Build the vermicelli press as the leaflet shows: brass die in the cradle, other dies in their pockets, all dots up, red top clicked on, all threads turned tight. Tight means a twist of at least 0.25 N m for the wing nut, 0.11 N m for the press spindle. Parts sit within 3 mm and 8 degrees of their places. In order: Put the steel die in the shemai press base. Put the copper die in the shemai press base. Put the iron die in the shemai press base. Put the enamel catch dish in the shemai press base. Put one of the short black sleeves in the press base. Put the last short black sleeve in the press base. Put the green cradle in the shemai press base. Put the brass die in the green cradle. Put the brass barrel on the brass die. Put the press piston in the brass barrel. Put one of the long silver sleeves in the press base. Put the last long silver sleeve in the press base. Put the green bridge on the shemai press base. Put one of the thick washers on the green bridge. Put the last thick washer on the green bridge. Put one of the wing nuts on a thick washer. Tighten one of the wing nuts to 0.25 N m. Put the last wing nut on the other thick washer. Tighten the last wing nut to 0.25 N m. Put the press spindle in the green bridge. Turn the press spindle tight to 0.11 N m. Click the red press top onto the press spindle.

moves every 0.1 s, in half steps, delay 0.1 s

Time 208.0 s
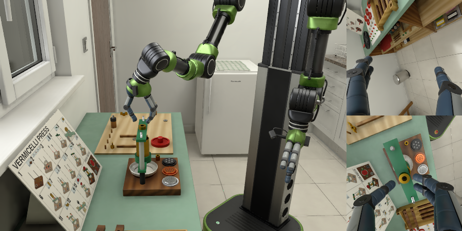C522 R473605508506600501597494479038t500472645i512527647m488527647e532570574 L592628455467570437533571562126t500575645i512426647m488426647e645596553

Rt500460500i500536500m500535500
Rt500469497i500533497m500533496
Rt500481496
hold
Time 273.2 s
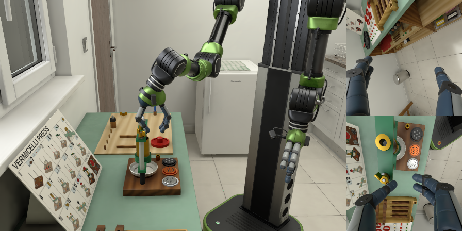C522 R485607489505600501598495521032t500477645i512526646m488526646e538568568 L593628455467570437533571562126t500575645i512426647m488426647e645597553

R464500487t500497501
R461500501t500495501
R462500515t500494501
R466498527t500493501
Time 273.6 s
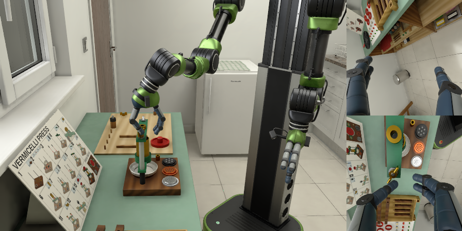C522 R480607486505600501597495522031t500478645i512526646m488526646e535563565 L593628455467570437533571562126t500575645i512426647m488426647e645597553

R476500539t500492501
R491500545t500493501
R506498547t500495501
R520498541
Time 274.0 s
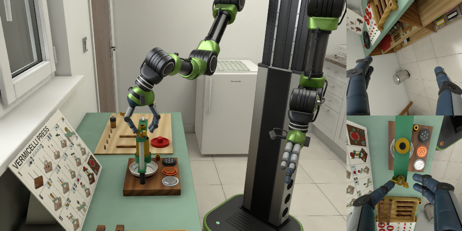C522 R476607491505600501597495522039t500470646i512526646m488526646e533565568 L593628454467570437533571562126t500575645i512426647m488426647e645597553

R531498531t500501500
R539500517
R540500502t500505499
R539500488t500506499
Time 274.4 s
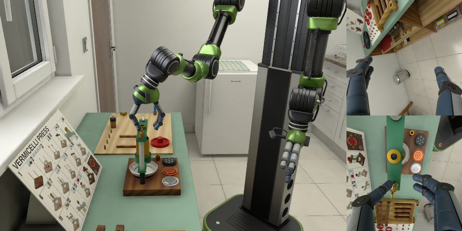C522 R481607495504600501598495522042t500467646i512526646m488526646e536571572 L592628455467570437533571562126t500575645i512426647m488426647e645597554

R533500475t500507499
R521498466t500507499
R508498461t500507499
R495498460
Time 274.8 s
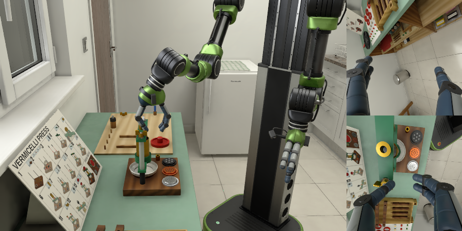C522 R486607492505600501598495521036t500473645i512526646m488526646e538570571 L592628455467570437533571562126t500575645i512426647m488426647e645597554

R481498464
R468498475t500499500
R460498489t500497500
R459498507t500495501
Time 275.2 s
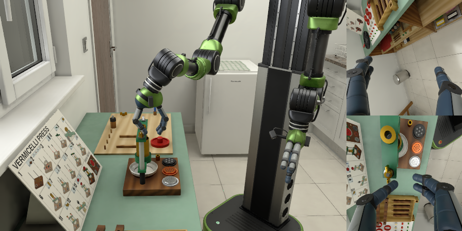C522 R483607486505600501598495521030t500479644i512526646m488526646e536564566 L593628455467570437533571562126t500575645i512426647m488426647e645597553

R463498520t500493501
R470500533t500492502
R482500540t500492502
R499500543
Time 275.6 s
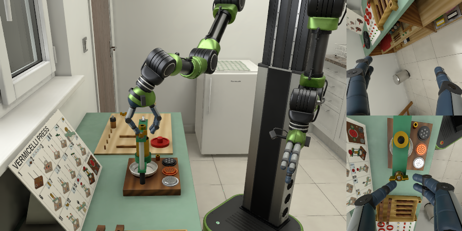C522 R477607488505600501597495522035t500474645i512526646m488526646e533563566 L593628454467570437533571562126t500575645i512426647m488426647e645597553

R511500541t500496501
R515500531t500499500
Rt500501500
R500498504t500503499
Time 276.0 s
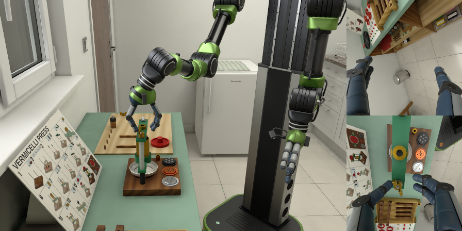C522 R478607494505600501597495522042t500467646i512526646m488526646e534568571 L592628455467570437533571562126t500575645i512426647m488426647e645597554

R489496491501494498500t500505499
R479490477501472498500t500506499
R475484467500460500500
R483486474499468502500
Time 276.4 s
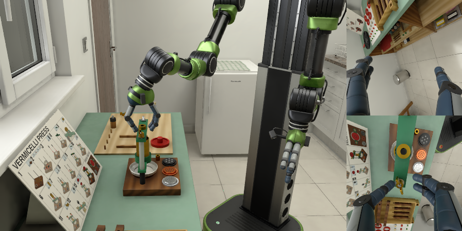C522 R476607492505600502595494530037t500472646i512526646m488526646e533567570 L593628455467570437533571562126t500575645i512426647m488426647e645597554

hold
hold
R501498503498498499500
hold
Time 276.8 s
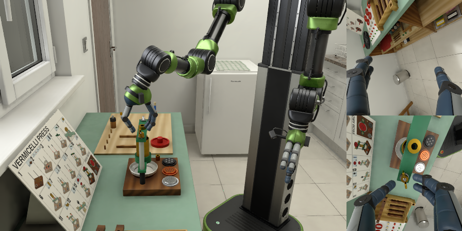C522 R474605489504600502592495540036t500473646i512526646m488526646e531564568 L592628455467570437533571562126t500575645i512426647m488426647e645597554

hold
hold
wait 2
R501508503t500505500i500496500m500496500
R501516503
